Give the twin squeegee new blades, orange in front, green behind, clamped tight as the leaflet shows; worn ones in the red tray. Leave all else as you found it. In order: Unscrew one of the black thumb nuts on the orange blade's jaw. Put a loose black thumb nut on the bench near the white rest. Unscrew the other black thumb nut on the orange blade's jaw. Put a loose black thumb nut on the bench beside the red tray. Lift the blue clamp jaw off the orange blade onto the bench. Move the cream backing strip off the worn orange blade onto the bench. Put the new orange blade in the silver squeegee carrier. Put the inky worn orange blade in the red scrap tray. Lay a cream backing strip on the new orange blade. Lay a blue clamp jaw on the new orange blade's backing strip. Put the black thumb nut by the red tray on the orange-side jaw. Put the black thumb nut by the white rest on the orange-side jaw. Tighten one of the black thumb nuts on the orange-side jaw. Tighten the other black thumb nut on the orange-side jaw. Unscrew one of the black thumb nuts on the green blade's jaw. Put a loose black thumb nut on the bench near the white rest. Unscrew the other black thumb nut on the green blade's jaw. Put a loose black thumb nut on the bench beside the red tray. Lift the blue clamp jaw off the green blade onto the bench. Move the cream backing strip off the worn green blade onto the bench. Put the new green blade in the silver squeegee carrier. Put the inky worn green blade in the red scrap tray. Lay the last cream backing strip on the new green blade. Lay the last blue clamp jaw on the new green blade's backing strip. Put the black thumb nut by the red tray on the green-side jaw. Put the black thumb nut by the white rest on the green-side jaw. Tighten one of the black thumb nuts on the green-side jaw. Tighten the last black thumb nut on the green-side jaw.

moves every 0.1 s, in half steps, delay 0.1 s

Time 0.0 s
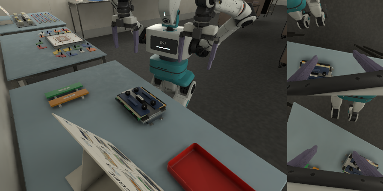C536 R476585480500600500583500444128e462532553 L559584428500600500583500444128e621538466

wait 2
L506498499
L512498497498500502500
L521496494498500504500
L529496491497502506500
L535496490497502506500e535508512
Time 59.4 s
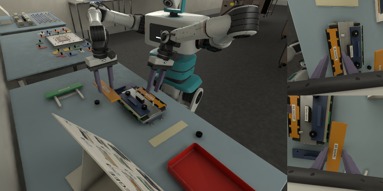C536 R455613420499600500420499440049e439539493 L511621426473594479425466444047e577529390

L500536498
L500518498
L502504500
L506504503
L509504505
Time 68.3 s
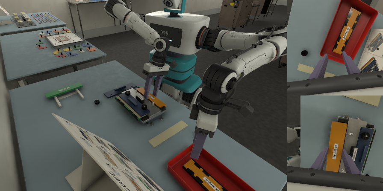C536 R509627424482597486422477442049e467530474 L543618340495600495471494404052e607543385

L450512607508414497500e482494498
L452518599508422497500e479506494
L460526584506436499500e477512491
L473534561504450498500
L484538536504464498500
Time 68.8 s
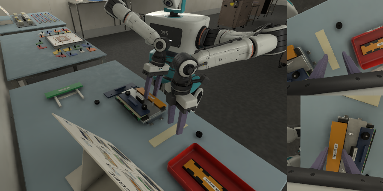C536 R509627424482597486422477442049e467530474 L530622367499600498544499410052e603542384

L492532517502478500500
L497518506
hold
hold
R500502500500500500510 L500520500502500500500
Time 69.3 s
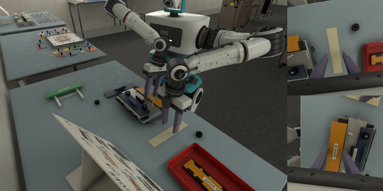C536 R509627424482597486422477442049e467530474 L528629372500600499560499420052e600543384

R500504500500500500507 L500540500
L500542500
L498532498500500500481
L500518500
hold
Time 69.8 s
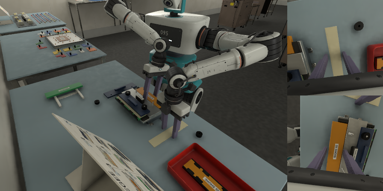C536 R509628424482597486422477442059e467530474 L528637372500600501560500420052e599547383

hold
hold
L500502500
hold
R496498498
R494498495
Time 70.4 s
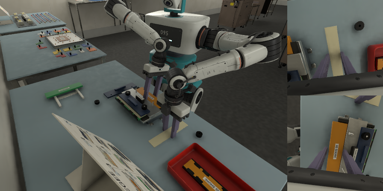C536 R509628425482597486422477442056e467530474 L528637372500600500560500420039e599547382

R493500495
R493500495
hold
L500500500
R502498500 L500488500
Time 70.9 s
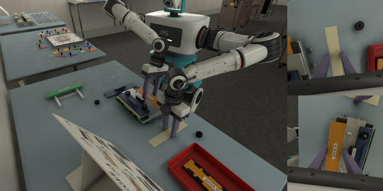C536 R508628424482597487422477442057e466530474 L528637372500600500560500420039e599547382

R504494502 L500474500e504484504
R504484502 L500470500
R502478502 L500474500
R502486500 L500486500
hold
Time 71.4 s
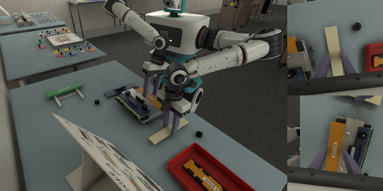C536 R508625424482597486422477442056e466529475 L528632372500600500560500420039e599545383

R500500500
hold
R500496500500500500476e502492504
R500470502502496500500e499482512
R497448512504490500500
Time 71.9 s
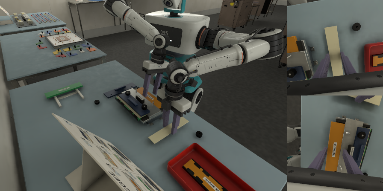C536 R509623424482597487422477441056e467528476 L528631372500600500560500420039e600544383

R478456548508466499500
R458476584514440500500
R441496596518422500500
R431510589522412499500
R423516572520408498500e409538578
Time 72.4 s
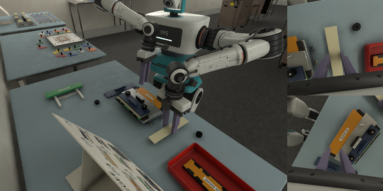C536 R499615442488599489461485409032e452525489 L528631372500600501560500420039e600544383

R415516559519408496500e420542581
R413518542517412496500e431548579
R412520528513422495500e446548570
R422522515508438497500
R435524509506452497500
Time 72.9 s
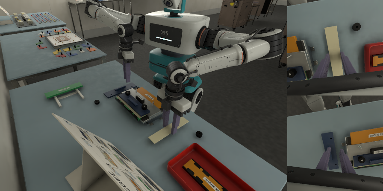C536 R475620454498600497538498407032e431537511 L528631372500600500560500420039e600544383

R453526503504464498500
R470526499502474498500
R488516499502486500500
R496504500
R500500500
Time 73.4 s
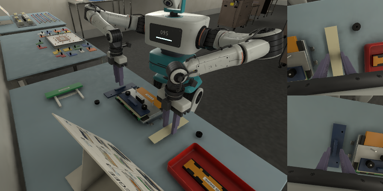C536 R466626455500600500560500420032e426544517 L528631372500600500560500420039e600544383

hold
R500504500
R500520500
R502536500
R502540500
R500534500500500500468
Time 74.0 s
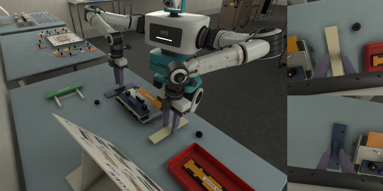C536 R466630455500600500560500420032e426546516 L528631372500600500560500420039e600544383

R500518500
hold
hold
hold
hold
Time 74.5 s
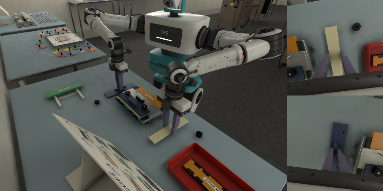C536 R466634455500600500560500420014e426549515 L528631372500600500560500420039e600544383

R500496500
R500484500
R500472500
R502470500e504480504
R500474500
R500484500
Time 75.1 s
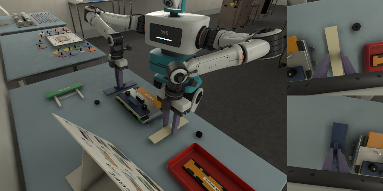C536 R467629455500600500560500420014e426546516 L528631372500600500560500420039e600544383

hold
hold
R498464496500532500500
R497430492500566500500
R492418483500588500500e516452504
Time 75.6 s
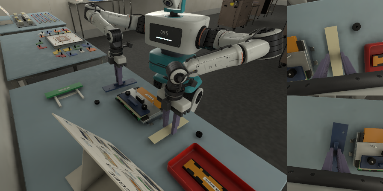C536 R466623454500600500545500411014e427544517 L528631372500600501560500420039e600544383

R483426472500598500500e519454496
R473444453500602500500e520466482
R467468440500602500500e522476468
R463490433500596500500e521486460
R465506436498586502500
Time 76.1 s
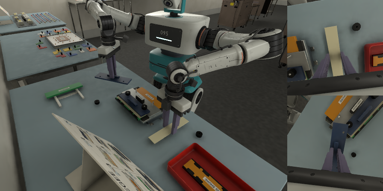C536 R460608443501600501455501411014e432533513 L528631372500600500560500420039e600545383

R473522453498566502500
R483528472498544502500
R491518487498522502500
R498506498
R502500500500500500500
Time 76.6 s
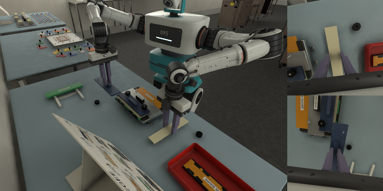C536 R454613433500600500420500440014e434534505 L528631372500600500560500420039e600544383

hold
R500498500 L500494502500502500500
L497470512500518502500
L489446527500538502500
L477442560498562500500e489472507
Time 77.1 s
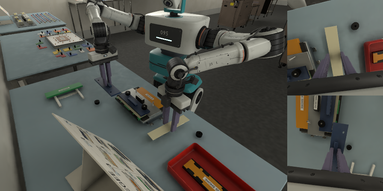C536 R454613433500600500420500440014e434535505 L527627374499600500552501414039e600544384

L464448590498580500500e473468507
L458462606498590500500e461474506
L457476610498596500500e453480505
L455482612500596502500e445482506
L455484610500592502500e437484507
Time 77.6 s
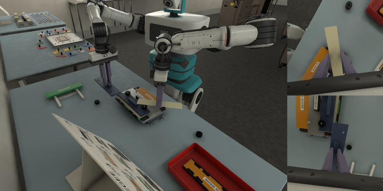C536 R454613433500600500420500440014e434535505 L517616400499600498473498404039e592537385

L460490602498580500500e433488508
L466502591498566500500e436494511
L475522562500546500500e451506506
L486538535502526502500e468516500
L494542513502510502500
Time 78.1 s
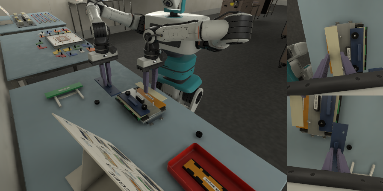C536 R454613434500600500420500440014e434535505 L508617423498600498422497438039e575534388

L500536502
L500520500500500500500
L500506500
hold
hold
L500508500
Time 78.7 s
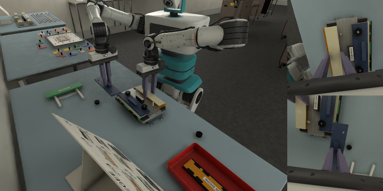C536 R454613433500600500420500440014e434534505 L508623424497600498420496440039e572537387

L502514500
L502514500
L500512500500500500510
L500506500500500500507
hold
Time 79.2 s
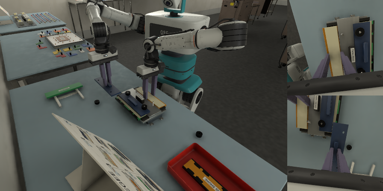C536 R454613433500600500420500440014e434534505 L508627424497600498420497440039e571539387

hold
hold
L498502498
L494502495
L493502493
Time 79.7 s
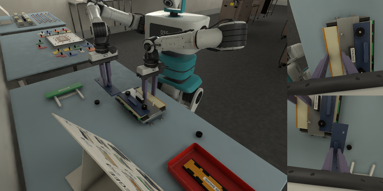C536 R454613434500600500420500440014e434534505 L508626424497600498420497440046e571539387

L494502495
hold
L500498500
L502492502
L504486504
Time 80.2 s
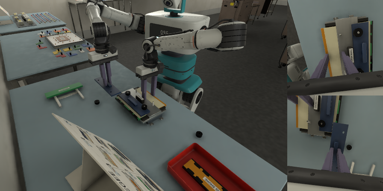C536 R454613433500600500420500440014e434534505 L507626423497600498420497440046e571539387

hold
L500496500
hold
hold
L502468500500500500494
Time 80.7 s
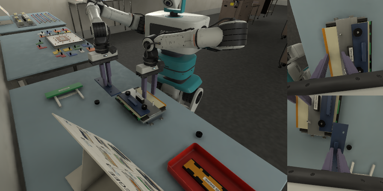C536 R454613433500600500420500440014e434534505 L507624423497600498420497440046e572538387

R506498499 L507442495500496500500e519470508
R531496493 L532450465500480500500e555476498
R562492487 L562474433502462500500e592498488
R593488478 L580500417504452498500e608518484
R612488474 L584518413502446498500e608526490
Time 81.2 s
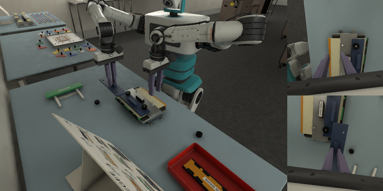C536 R464612431500600500420500440014e436533502 L516615413497600499434497425040e584535386

R618488473 L585524411500440498500e605530498
R618488473 L583524411500438498500e598532505
R609492476 L583524411502438498500e591534512
R595498479 L580524413502440498500e583536515
R576510483 L576524420500446498500e568534518
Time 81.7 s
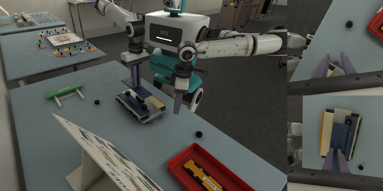C536 R495610424499600500420500440014e451529486 L540621389498600500485500401040e613544386

R556520486 L569522427498454498500
R531526493 L558516436498464498500
R510526499 L548514447500472498500
R500518500 L537512458500478498500
L528508469498486498500
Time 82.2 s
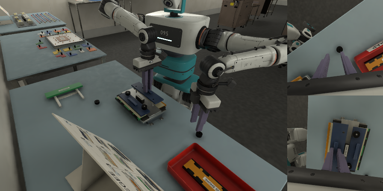C536 R505616422500600500420500440014e459531478 L556627371499600501522501403040e628552391

L516504484498492498500
hold
hold
hold
hold
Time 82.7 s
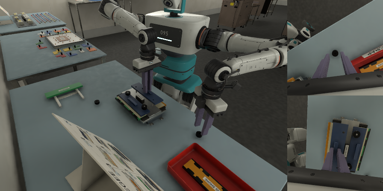C536 R505616422500600500420500440014e459532478 L559627368500600500528500404040e630554392

R500502502 L500520500
R500504502 L500538500
R500506500 L500542500
R500506500 L500532500500502502476
R502504500 L500518500
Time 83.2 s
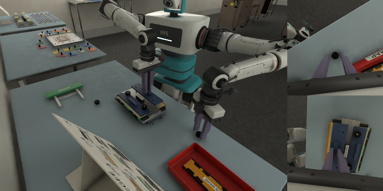C536 R505618422500600500420500440014e459532478 L559635368500600500527500404040e629555391

L500506500500500500500
L500500500
hold
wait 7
L500496500
L500486500
